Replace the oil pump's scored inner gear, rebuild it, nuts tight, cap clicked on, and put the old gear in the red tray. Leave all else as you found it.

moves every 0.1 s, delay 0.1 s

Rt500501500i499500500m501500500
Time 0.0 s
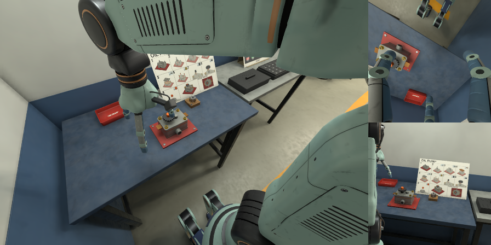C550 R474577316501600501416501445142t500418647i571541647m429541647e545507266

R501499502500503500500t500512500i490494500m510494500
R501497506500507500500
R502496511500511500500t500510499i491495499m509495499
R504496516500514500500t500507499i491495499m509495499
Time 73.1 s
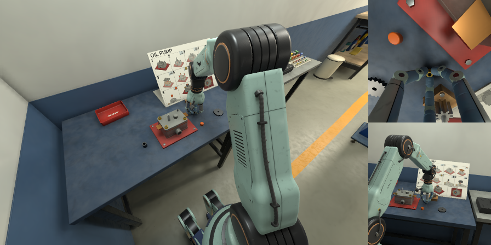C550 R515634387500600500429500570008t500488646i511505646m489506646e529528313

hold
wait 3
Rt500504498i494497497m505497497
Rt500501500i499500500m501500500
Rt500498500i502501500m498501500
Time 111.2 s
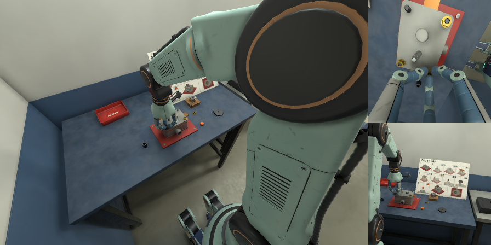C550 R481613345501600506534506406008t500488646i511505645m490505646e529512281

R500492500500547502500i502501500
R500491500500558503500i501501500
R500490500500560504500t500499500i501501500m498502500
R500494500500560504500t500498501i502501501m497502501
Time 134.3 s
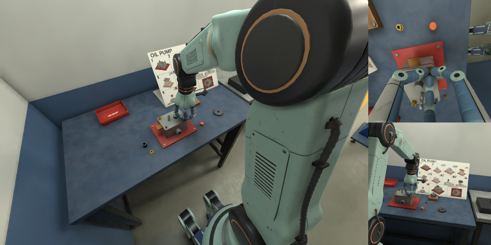C550 R502614359500600500490500401007t500489645i509506644m490505645e531513287

hold
R500497500t500511494i486492491m516490490
R500495500500504500500t500501500i499500500m501500500
R500493500500525500500t500498500i502501500m498501500
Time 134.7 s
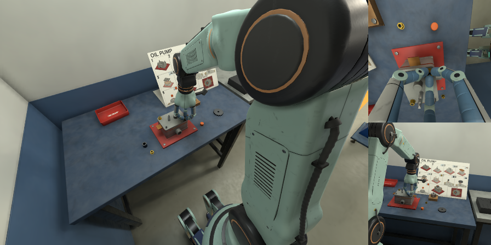C550 R502614359500600500491500400007t500489645i509506645m489506646e531513287

R501494500500547500500t500495501i504502501m497502500
R500493501500557500500m495503501
R500491500499560500500t500496501i504502501
R500494500499559500500t500497501i504502501m497502500
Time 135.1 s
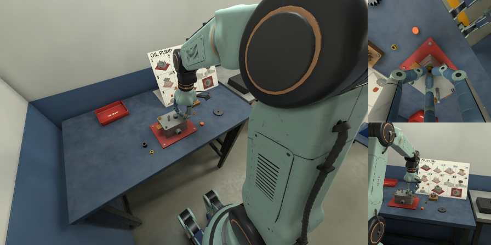C550 R502610359500600501429500429014t500485645i512507645m486507646e532512286

R500498500499559500500t500497501i503501501m498501500
R500500500499560500500i502501501
R500500500499560500500m499501501
R500500500499559500500
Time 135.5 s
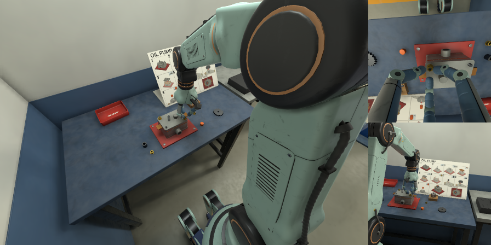C550 R502609359500600500400500500019t500482646i515509646m484509646e532512285

R500500500499559500500
R500500500500559500500
R500500500500560500500
R500500500499559500500
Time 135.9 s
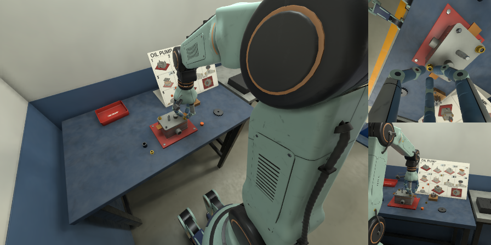C550 R502609359500600500438500578021t500482646i515509646m484509647e532512285

R500500500499559500500
R500500500500558500500
R500500500500558500500
R500500500499559500500
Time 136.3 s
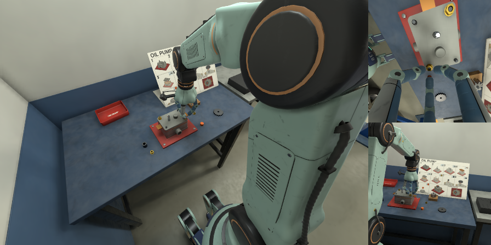C550 R502609359500600500532500595021t500482646i515509646m484509647e532512285

R500500500499560500500
R500500500500560500500
R500501500500559500500
R500505500500559500500
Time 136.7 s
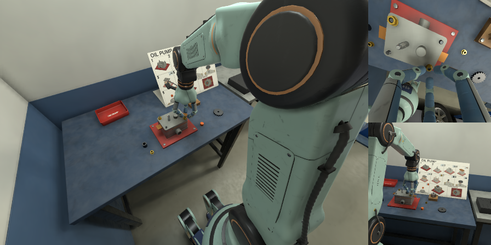C550 R502609359500600500594500534021t500482646i515509646m484510647e532512286

R500510500499559500500
R500511500499559500500
R500510500500555500500
R500506500500535500500
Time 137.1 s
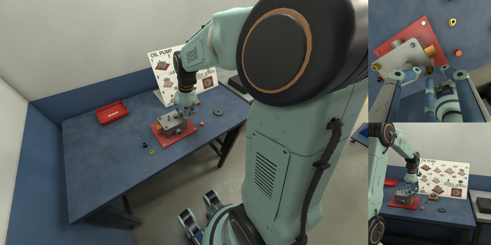C550 R502613359500600500590500457021t500482646i515509646m484510647e531513287

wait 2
R500500500500500500500
hold
Rt500504500i497498500m505497499
R500500500500498500500
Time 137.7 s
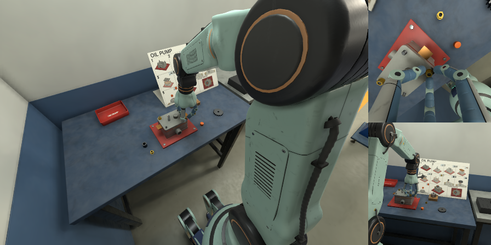C550 R502614359500600500573500432020t500482646i515509646m484509647e531513287

R500500500500492500500t500504500i496498500m505497500
R500500500501472500500i498499500m501499500
R500500500501452500500t500506497i492495495m509495495
R500500500500443500500t500512493i485491490m516492489
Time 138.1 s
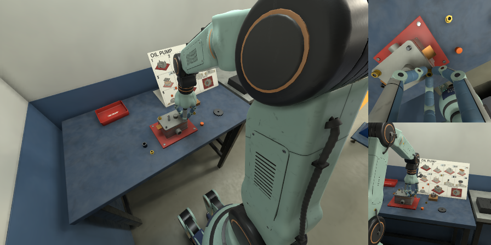C550 R502614359500600500590501456012t500486647i512507646m487506647e531513287

R500500500500442500500t500516491i481489487m521489486
R500499500501441500500t500518489i479488485m523488483
R500499500501441500500t500520487i477487482m526486480
R501499500501441500500t500522486i474485479m528485478
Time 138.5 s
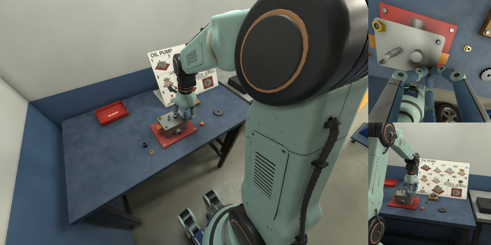C550 R502614359500600500591500541007t500488645i509505644m490506645e531513287

R501499500500440500500
R501499500500441500500m527485479
R501499500500441500500m526485479
R501499500501441500500
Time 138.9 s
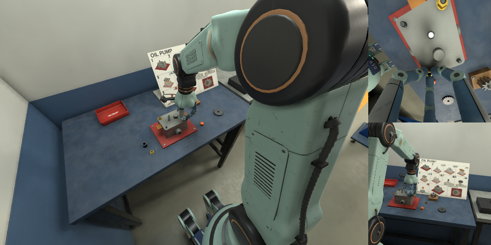C550 R502614359500600500525500597007t500488645i510505644m491506644e531513287

R500499500501441500500
R501499500500442500500
R501499500500441500500
R501499500501441500500i472487478m524483479
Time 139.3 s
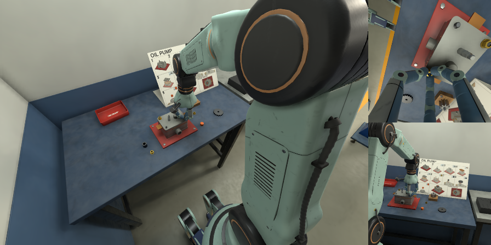C550 R502614359500600500450500587007t500489645i511505645m491506644e531513287

R501499500501442500500
R501499500500441500500
R501499501500441500500
R501499501501441500500
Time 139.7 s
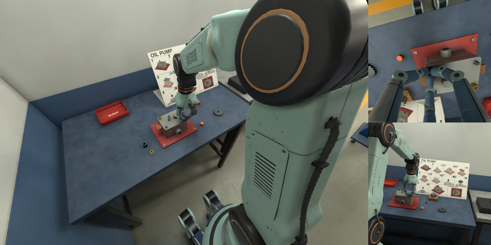C550 R502614359500600500400500505007t500489645i510506645m490506645e531513287

R501499500501441500500
R501499500501441500500
R500499501501441500500
R500499501501442500500
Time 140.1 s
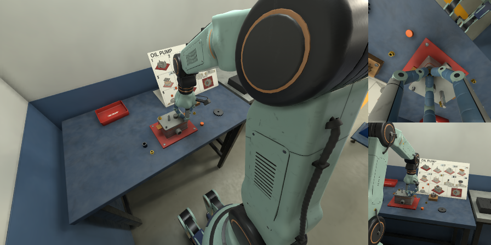C550 R502614359500600500434500425007t500489645i509506644m490505645e531513287

R500499501500445500500
R500499501500466500500
R500499500501487500500
hold
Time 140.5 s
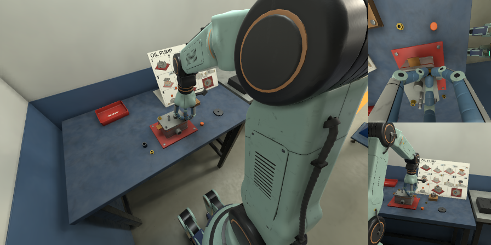C550 R502614359500600500491500400007t500489645i509506644m490505645e531513288

Rt500519488i477486482m524486482
Rt500514492i482489488m519490488
hold
hold
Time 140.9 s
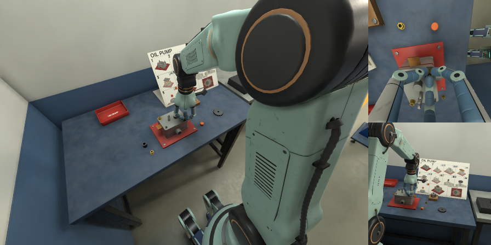C550 R502614359500600500492500400007t500489645i510506645m490506645e531513287

R500499501m519489487
hold
Rt500516491i480489486m520487486
Rt500518489i477487483m523486483
Rt500520487i474485480m525484480
R500498500t500511494i486492491m514492491
R500495500t500499500i500500501m500500501
R500493501500514500500t500498500i502501500m498501500
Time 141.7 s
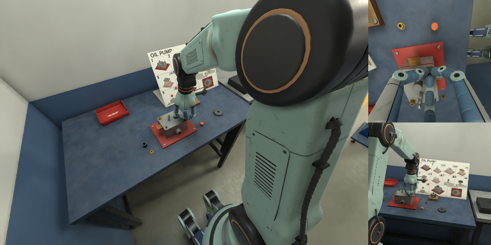C550 R502614359500600500491500400008t500488645i510506645m489506645e531513287

R500492500499537500500t500497500i502501500m498501500
R501493500499553500500m498501499
R500492500499559500500t500497501i503502501m497502501
R500492500499559500500t500497501i503502501
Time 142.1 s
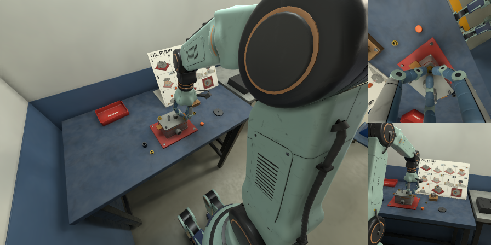C550 R502610359500600500438500422013t500485645i512507646m487507645e532513286

R500496500499559500500t500497501m498501501
R500499500499560500500i502501501
R500500500499559500500m499501500
R500500500500559500500m499501500
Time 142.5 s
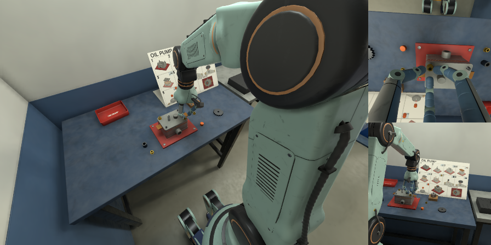C550 R502609359500600500400500501019t500482646i515509647m485509646e532512285

R500500500500559500500i501500500
R500500500499560500500
R500500500499560500500
R500500500499559500500
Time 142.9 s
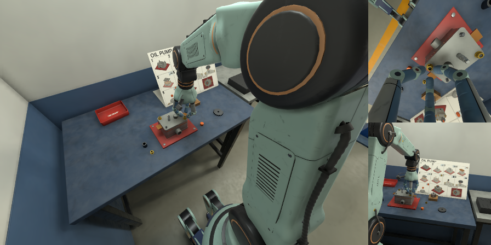C550 R502609359500600500438500579020t500482646i516509647m484509646e532512285

R500500500499559500500
R500500500500559500500
R500500500500559500500
R500500500500559500500
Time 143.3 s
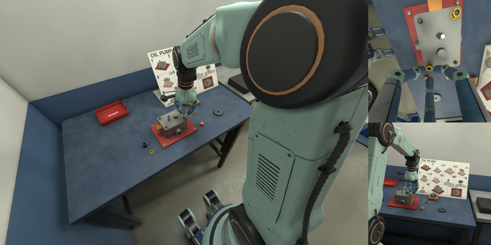C550 R502609359500600500511500599020t500482646i516509647m484510646e532512285

R500500500499560500500
R500500500499559500500
R500500500500560500500
R500503500500559500500
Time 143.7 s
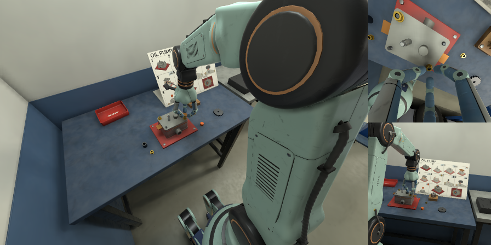C550 R502609359500600500590500544020t500482646i516509647m484510646e532512286

R500508500500559500500
R500511500499559500500
R500511499499559500500
R500508500500545500500
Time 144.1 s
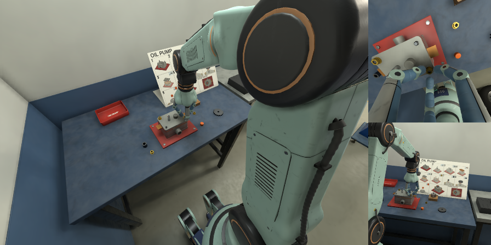C550 R502612359500600500594500467020t500482646i516509647m484510646e531513287

R500504500500522500500
hold
hold
hold
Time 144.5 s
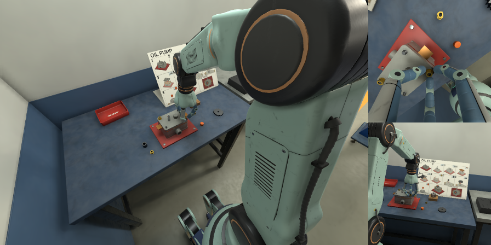C550 R502614359500600500573500432020t500482646i516509647m484510646e531513287

R500500500500498500500t500504500i495497500m504497500
R500500500500492500500
R500500500501472500500t500504500i495497500m504497500
R500500500501452500500i496498498m503498498
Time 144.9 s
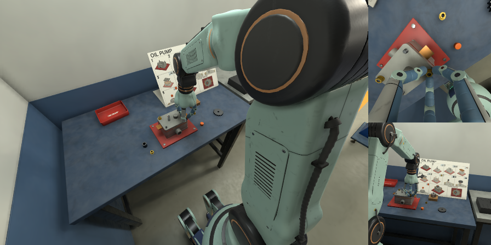C550 R502614359500600500580500440013t500486646i512507647m487507647e531513287

R500499500500444500500t500510495i487493492m513493492
R500500500500442500500t500518489i477487483m523488484
R500500500501441500500t500522486i474484479m527485480
R500499500501441500500i474484479m527485480
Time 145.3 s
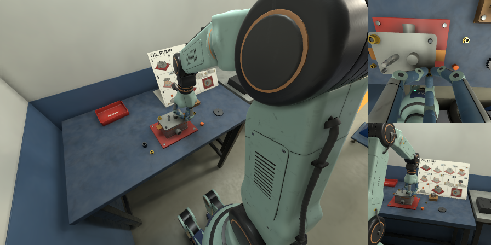C550 R502614359500600500598500520007t500488645i509505645m489506645e531513287

R501499500500441500500t500522486i473484478m528485478
R501499500500441500500i472484477
R500499500500441500500
R500499500501442500500t500523485
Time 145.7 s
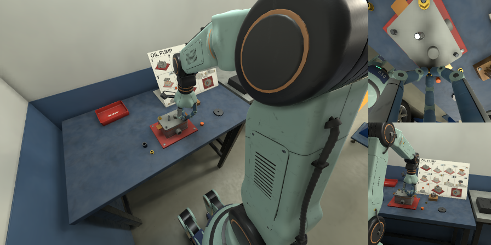C550 R502614359500600500546500589007t500488645i510505645m490506645e531513287

R501499500501441500500
R501499500500441500500
R501499500500441500500
R501499500500442500500
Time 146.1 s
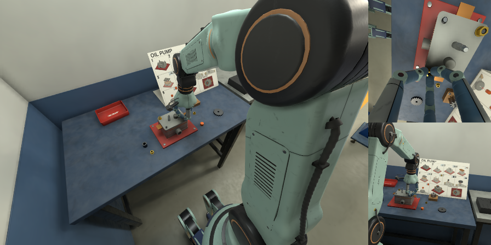C550 R502614359500600500460500592007t500488645i510505645m491506645e531513287

R501499500501441500500m526483479
R501499501501441500500
R501499501501441500500
R501499501500441499500
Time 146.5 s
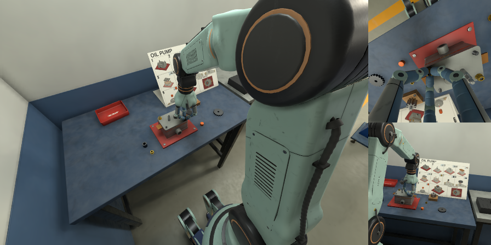C550 R502614359499600500404499527007t500489645i510505645m490506645e531513287

R501499501501441499500
R501499501501441500500
R501499501501440500500
R501499501501440500500
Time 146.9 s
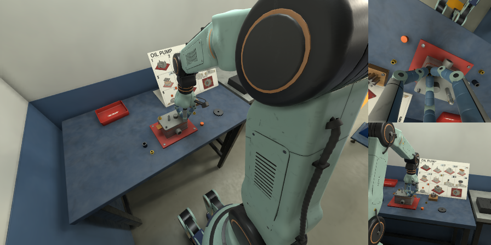C549 R502614359500600500419500442007t500489645i509505645m490506645e531513287

R500499501501441500500m527482477
R500499501500445500500
R500499501500466500500
hold
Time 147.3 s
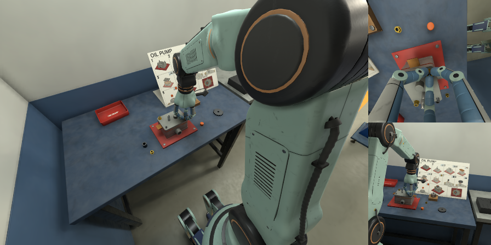C550 R502614359500600499487499401007t500489645i509506645m490506645e531513287

hold
hold
R500497501t500512493i485491490m515491490
R500494501500504500500t500499500i499500500m501500500
R500492501500525500500t500498500i502501500m498501500
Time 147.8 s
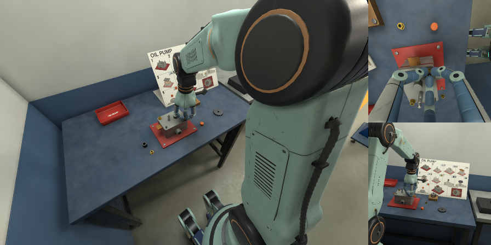C550 R502614359500600500491500400008t500488645i509506646m489506646e531513287

R500491500500548500500t500497500i502501499m498501499
R500492500500558500500i504502500m497501500
R500491500500560500500t500497501i504502501m497502501
R500494500499560500500t500497501i504502501m497502501
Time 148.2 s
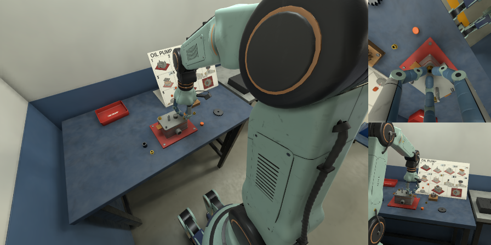C550 R502610359500600500429500430013t500485645i512508645m487507645e532512286

R500498500499559500500t500497501
R500500500499560500500t500498501
R500500500499559500500
R500500500499559500500
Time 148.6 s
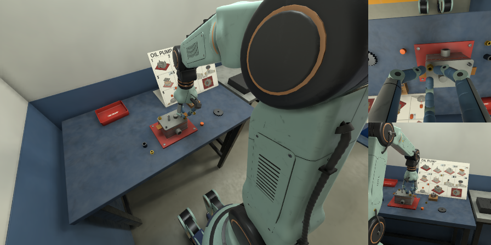C550 R502609359500600500401500511020t500482646i515509646m485509646e532512285

R500500500500559500500t500499500
R500500500500559500500
R500500500499560500500
R500500500499559500500
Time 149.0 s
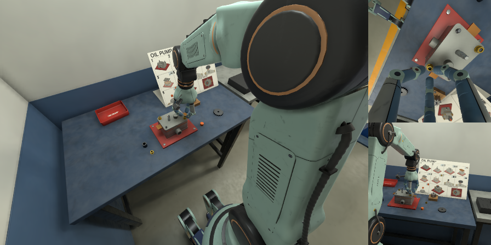C550 R502609359500600500447500585021t500481646i515509646m484509646e532512285

R500500500500559500500
R500500500500559500500
R500500500499560500500
R500500500499559500500
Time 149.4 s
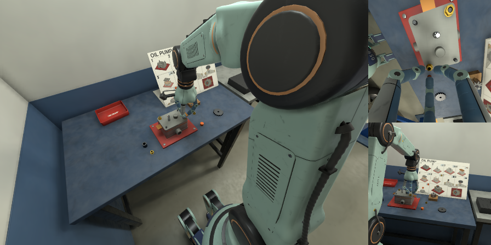C550 R502609359500600500533500594021t500481646i515509646m484509646e532512285

R500500500500559500500
R500500500500560500500
R500501500500559500500
R500506500500559500500
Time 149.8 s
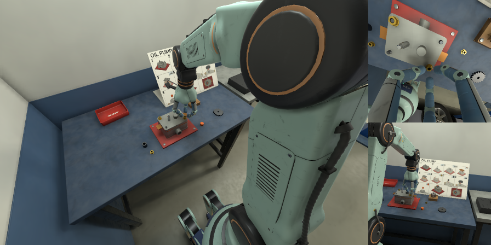C550 R502609359500600500594500534021t500481646i515509646m484509646e532512285

R500510500499560500500
R500511500499560500500
R500510500500555500500
R500506500500534500500
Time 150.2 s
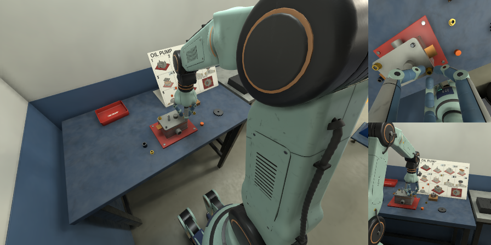C550 R502613359500600500585500448021t500481646i515509646m484509646e531513287

R500502499500512500500
hold
hold
R500500500500498500500t500504500i497498500m504498500
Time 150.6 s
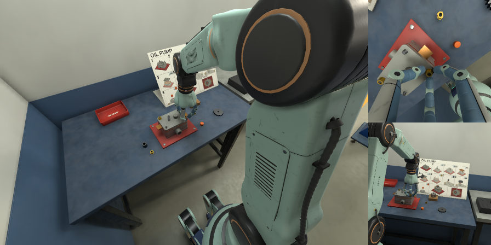C550 R502614359500600500573500432021t500481646i515509646m484509646e531513287

R500500501500492500500
R500500500500473500500t500504500i497498500m504498500
R500500500500453500500t500504500i496498500m503498500
R500499500501443500500t500505497i493496496m507496496
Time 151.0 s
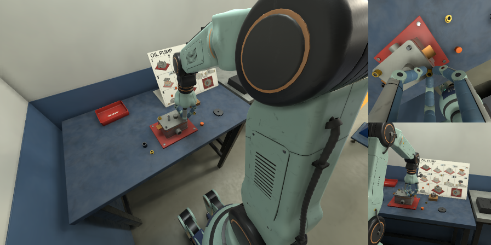C550 R502614359500600500589500455013t500485646i512507646m487507647e531513287

R500500500501441500500t500514492i482490488m519489487
R500500500500441500500t500522486i474484479m529484477
R500499500500441500500t500522486i474485479
R500499500501440500500m527485478
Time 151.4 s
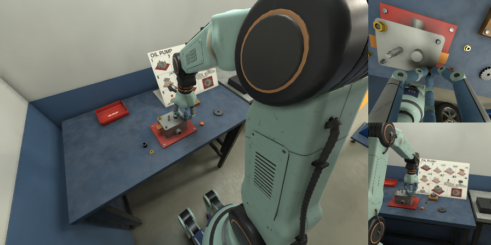C550 R502614359500600500595500530007t500488645i510506645m490505645e531513287

R500499500501441500500m527485478
R501499500500441500500
R501499500500441500500
R501499500500441500500
